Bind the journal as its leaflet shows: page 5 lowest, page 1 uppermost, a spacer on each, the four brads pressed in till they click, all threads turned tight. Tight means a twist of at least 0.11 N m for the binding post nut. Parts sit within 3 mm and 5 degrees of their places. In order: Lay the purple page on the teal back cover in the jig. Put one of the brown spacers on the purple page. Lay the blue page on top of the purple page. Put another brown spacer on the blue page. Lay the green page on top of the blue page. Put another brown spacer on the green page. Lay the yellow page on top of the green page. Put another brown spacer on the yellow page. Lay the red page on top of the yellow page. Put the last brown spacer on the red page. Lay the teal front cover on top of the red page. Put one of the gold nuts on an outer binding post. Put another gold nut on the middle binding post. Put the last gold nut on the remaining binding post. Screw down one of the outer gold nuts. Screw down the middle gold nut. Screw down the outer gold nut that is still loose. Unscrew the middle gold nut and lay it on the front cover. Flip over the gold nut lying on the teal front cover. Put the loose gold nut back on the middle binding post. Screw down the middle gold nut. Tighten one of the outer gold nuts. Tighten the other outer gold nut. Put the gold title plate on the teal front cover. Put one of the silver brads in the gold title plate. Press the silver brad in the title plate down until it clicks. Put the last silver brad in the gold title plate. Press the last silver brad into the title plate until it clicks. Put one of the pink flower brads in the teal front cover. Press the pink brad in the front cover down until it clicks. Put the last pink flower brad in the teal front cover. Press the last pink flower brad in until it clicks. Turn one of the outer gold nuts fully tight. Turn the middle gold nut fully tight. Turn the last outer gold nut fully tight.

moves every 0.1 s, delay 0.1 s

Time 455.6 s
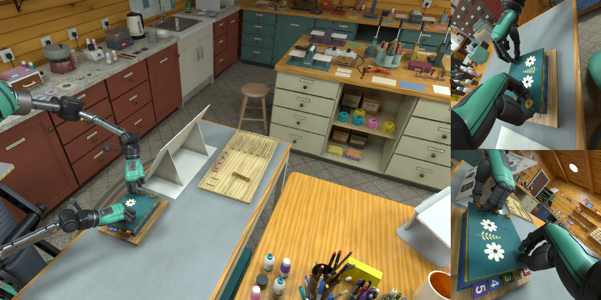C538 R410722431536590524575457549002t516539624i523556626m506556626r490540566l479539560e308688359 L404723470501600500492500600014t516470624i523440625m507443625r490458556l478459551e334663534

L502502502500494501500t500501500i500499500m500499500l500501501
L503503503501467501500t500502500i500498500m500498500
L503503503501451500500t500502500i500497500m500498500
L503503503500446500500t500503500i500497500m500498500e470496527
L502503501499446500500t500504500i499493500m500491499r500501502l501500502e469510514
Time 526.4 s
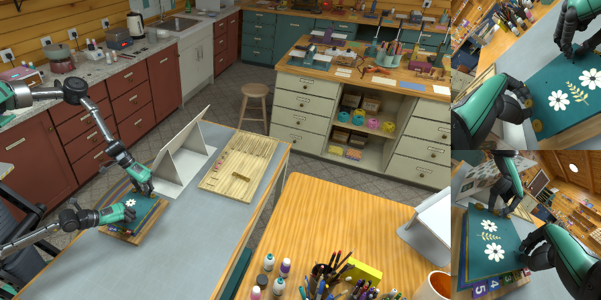C538 R410722431536590524575457549003t515539624i523556626m506556626r490540566l479539560e308688359 L414724466500600501408499539013t515469625i524440625m506442625r490458556l478459552e344642537

L503502501499478501500t500501500i500499500m500499500r500501501e497512499
L503502501499458500500t500502500i500498500m500498500
L503502501499445499500t500502500i500498500m500498500
L503501500499441499500t501495499i500502499m501500500r500501509l501501508
L502501499500440500500t501492499i500502499e520521463
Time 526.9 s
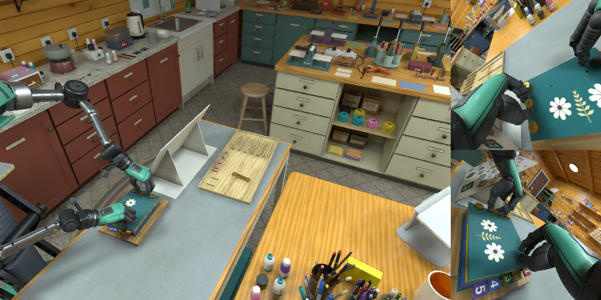C538 R410722431536590524575457549003t515538624i523556626m506556626r490540566l479539560e308688359 L414724467500600500400500507019t514472625i524437626m506439625r490459557l478460552e344647535

L502501499500440500500t501496499i500501500m501500500
Rt499486503 L502501499500441500500t501494498i499502499m499501499r499500501l500500501
L502502499500441500500t502490497i499504499m499503498r500500497l500500498e519517448
L502502500501440501500t503487496i499505498m499505498r500500497
L501502500501443501500r500500497l501499497
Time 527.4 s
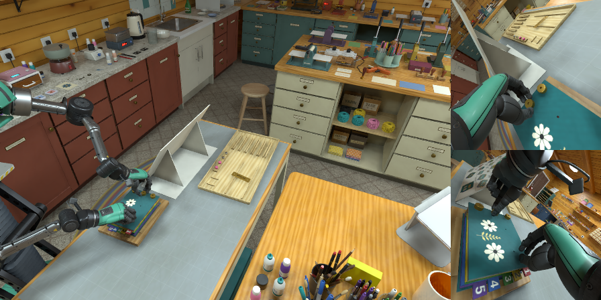C538 R410722431536590524575457549003t515538624i523556626m506556626r490540566l479539560e308688359 L414724467500600499442499419015t513469624i524439625m506440625r490460565l479461559e352657516

L500503500501462501500t503488497r500500497
L501504500500488501500i499505499l501499498
L503504501500520500500r500500497l500500498e499495514
L504504502500543500500t501490497i499507498l500500498e495490535
L504503502500556500500r500499497l500500498e491486545
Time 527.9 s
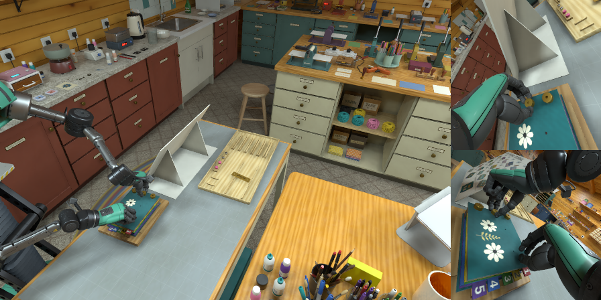C538 R410722431536590524575457549003t516538624i523556626m506556626r490540566l479539560e308688359 L414724466500600500488500401013t514467624i524439625m506441624r490460561l479460555e355660505

L504504501500560501500e487484547
Rt498486502 L504504501501560501500i499504499r500499498l500499498e484482546
L504504501501560501500e482481543
L504504501500560501500e481480539
L503504501500560501500t502488497m500502499r499499499l500499499e482480533
